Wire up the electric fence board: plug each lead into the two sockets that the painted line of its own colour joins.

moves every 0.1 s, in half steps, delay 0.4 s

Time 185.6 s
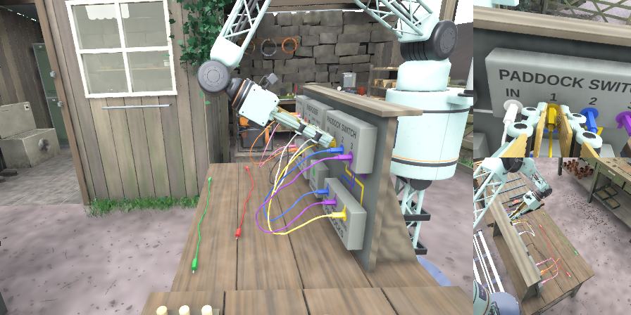C518 R556549435587549495494500400024e550415471

R402458520501494509500
R387464532501486509500
R380474544501478509500
R383494558499474508500
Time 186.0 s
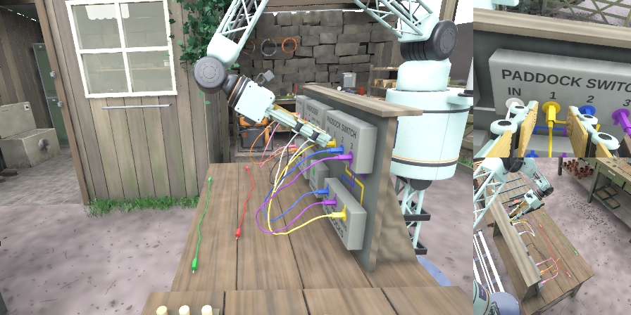C518 R550545435586551494494500400044e549414474

R394510575500470506500
R409526592500466506500
R422540603500464506500
R437548613500462506500
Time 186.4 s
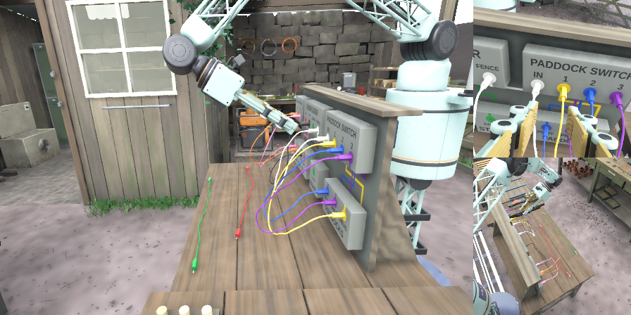C518 R525538443582557504505500400044e544422477

R447556617500460504500
R453560617502456505500
R459562617502454505500
R466562618503454503500
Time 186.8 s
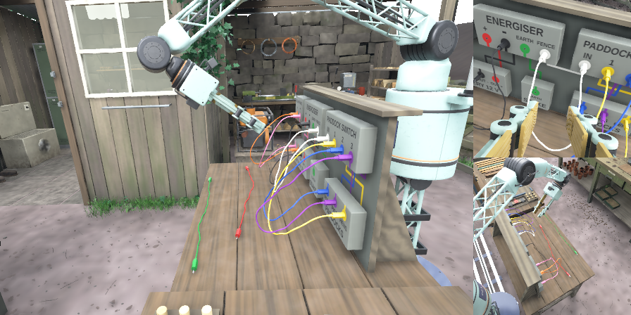C518 R506543462576561521527499404044e538434481

R467564620504454501500
R468566618504454501500
R470566617504454501500
R474568619506454502500
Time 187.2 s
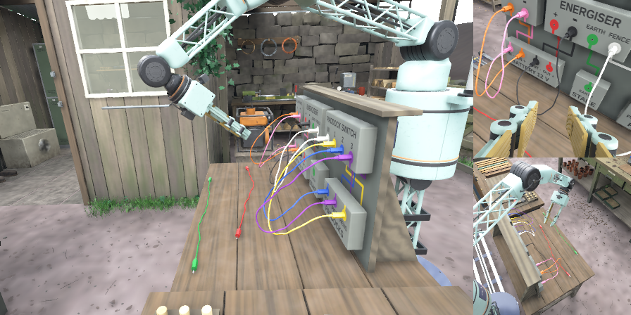C518 R497556487567563540553498415044e535440485

R476570617506456500500
R479572616506458500500
R482576615508460501500
R490582610509462499500
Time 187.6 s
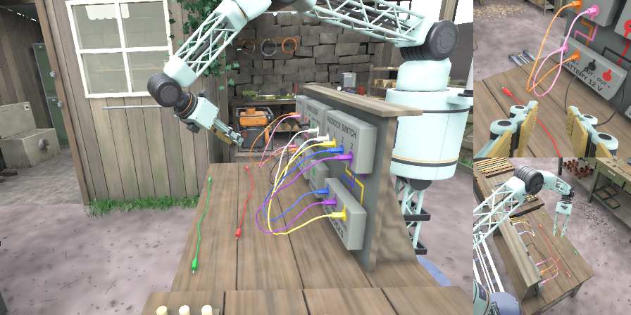C518 R490569512553561559575498434044e532443489

R501588603509466499500
R521586591509470499500
R543580577509474499500
R561566558506480500500
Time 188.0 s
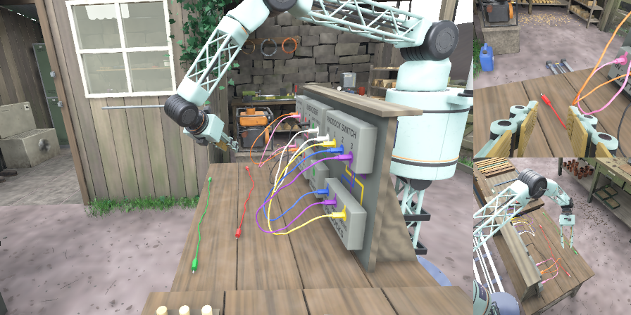C518 R486584537537557574590499456044e529449495

R566548545504486501500
R564526533
R555514523
R536506512
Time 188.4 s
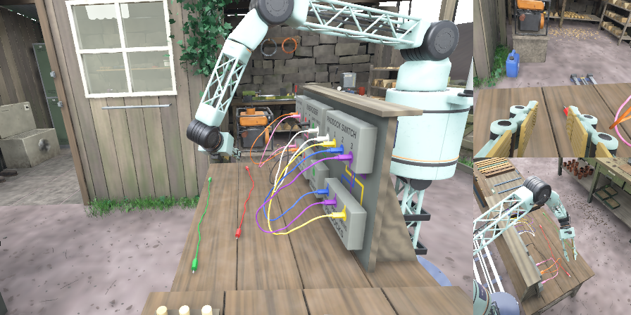C518 R492602555524551583596499473044e527456498

R516502504
hold
hold
R506516513501500498488
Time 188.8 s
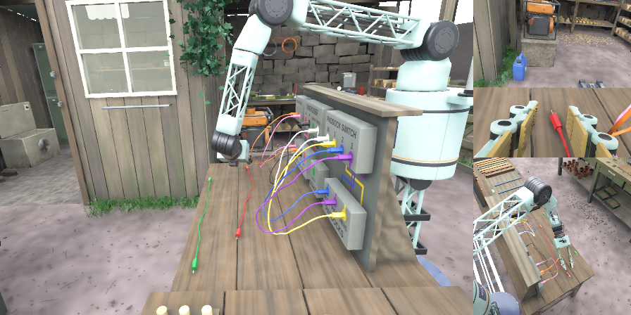C518 R504607562519550585598501478044e527454499

R508530524
R507538526500500500500
R505534519
R505528510
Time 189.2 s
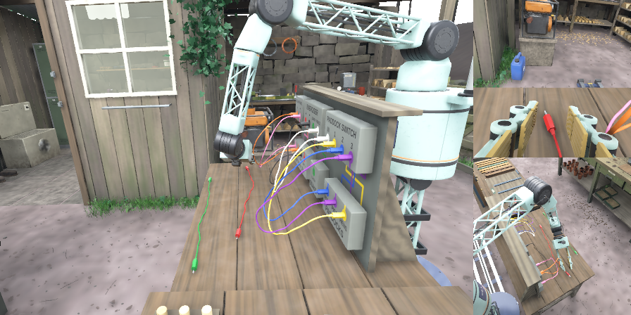C518 R504607562519550584597500478044e527455500

R502520507
R501512503
hold
R500500500
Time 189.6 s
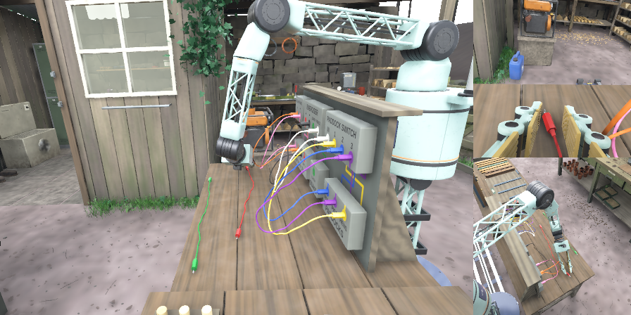C518 R506615567520550584597500477032e525461503

R500500500500500500490
R500500500500500500468
hold
hold
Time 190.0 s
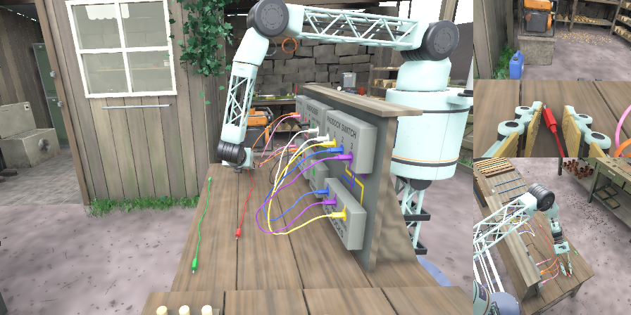C518 R506617567520550584597500477032e525462503

hold
hold
hold
hold
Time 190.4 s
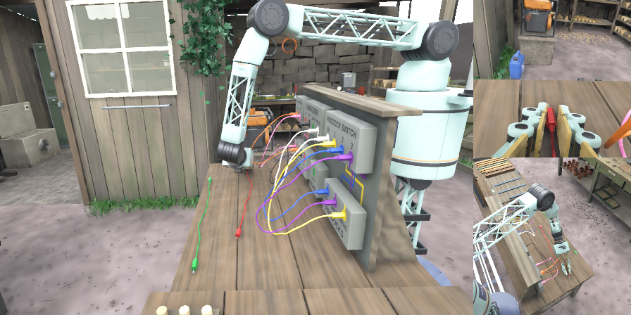C518 R506617567520550584597500477014e525462503

hold
hold
R496472500
R489446500
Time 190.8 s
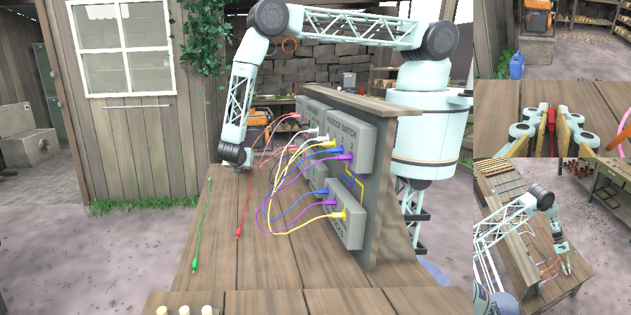C518 R506617567520550584597500477014e525462503

R471442497498506499500
R452456490500516500500
R438464466503528499500
R434464438503534499500
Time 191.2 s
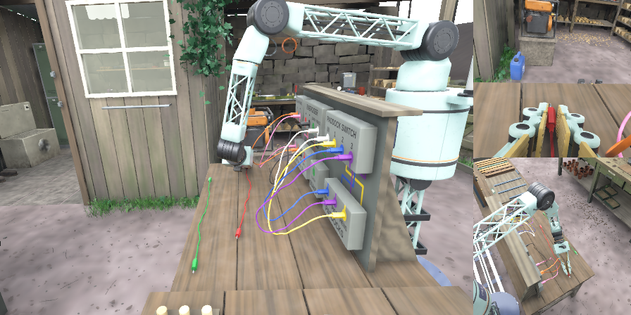C518 R505611567519550585598500478014e526457503

R444464417503538499500
R459466407503544499500
R480464402502550501500
R501462397503556499500
